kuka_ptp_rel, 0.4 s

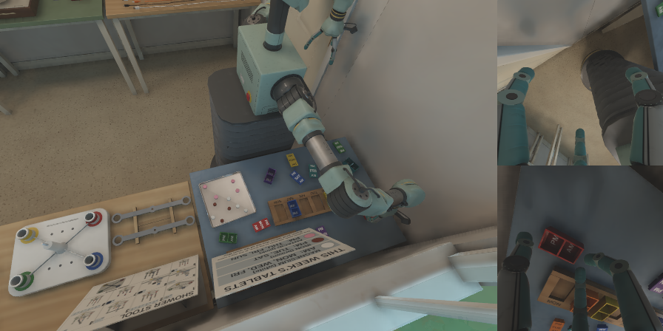R joints 48 95 -67 96 -113 85 -20, 312 -607 49, 0 0 -100, -100 5 1, 62, tips 0 -85 146, 14 8 147, -13 8 147. L joints 109 34 -79 124 -106 122 -38, 353 119 295, 0 0 -100, 0 -100 0, 142, tips 0 82 147, 71 -41 147, -71 -41 147. Torso joints 323. Base. Camera -325 -693 959, 20 43 -88, 95 -30 7

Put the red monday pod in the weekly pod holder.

R: PTP_REL {A1 -0.67, A2 -0.60, A3 -0.95, A4 -0.52, A5 0.41, A6 -2.01, A7 0.77}
R: GRIP(61.3)
